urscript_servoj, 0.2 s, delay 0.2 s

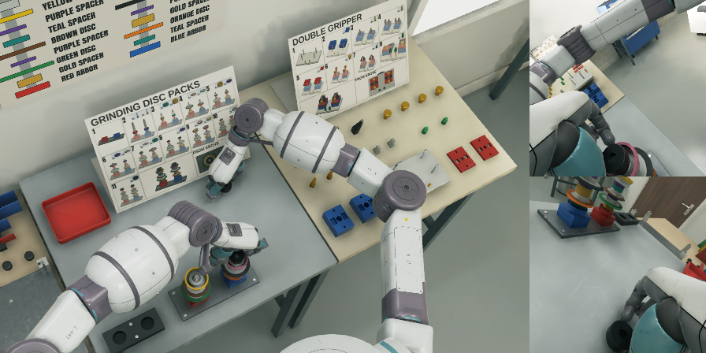R joints 123 40 -86 75 124 -82 -77, 811 -169 3, 0 1 -100, -34 94 1, 28, tips 24 24 133, 24 92 135, 8 54 92. L joints 160 35 -111 116 137 -48 -37, 561 -58 148, -1 2 -100, 17 99 2, 27, tips 24 -25 133, 25 -91 135, 9 -54 93. Torso joints 281. Base. Camera 86 334 1676, 36 -33 -87, -50 -86 11
servoj([2.1529, 0.7037, -1.4961, 1.3098, 2.1575, -1.4390, -1.3478]) # right
rq_move(195) # right
set_thumb([0.024, 0.024, 0.133]) # right
set_index([0.024, 0.092, 0.135]) # right
set_middle([0.008, 0.054, 0.092]) # right
servoj([2.7938, 0.6025, -1.9423, 2.0198, 2.3861, -0.8295, -0.6383]) # left
rq_move(197) # left
set_thumb([0.024, -0.025, 0.133]) # left
set_index([0.025, -0.091, 0.135]) # left
set_middle([0.009, -0.054, 0.093]) # left
set_torso([0.281])
set_base([0.000, 0.000, 0.0000])

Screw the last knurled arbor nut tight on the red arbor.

servoj([2.1525, 0.7008, -1.4974, 1.3064, 2.1563, -1.4394, -1.3479]) # right
servoj([2.9770, 0.6080, -2.0953, 2.1744, 2.0181, -0.5878, 0.1204]) # left
rq_move(196) # left
set_thumb([0.024, -0.024, 0.133]) # left
set_base([0.000, 0.000, 0.0001])
